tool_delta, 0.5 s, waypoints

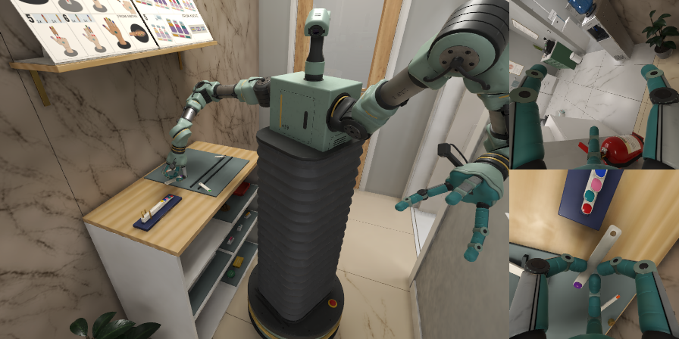R -389 663 1045, -26 96 -3, -85 -22 49, 15, tips 0 -20 133, 10 8 131, -12 8 131. L 351 340 380, -78 41 -47, -37 30 88, 142, tips 0 82 147, 71 -41 147, -71 -41 147. Base. Camera 732, -1 51 86, 100 1 0

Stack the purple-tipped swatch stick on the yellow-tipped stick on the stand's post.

R658464507523492491486t500504498i499498499m501499499 L500500500500500500500 B500500500
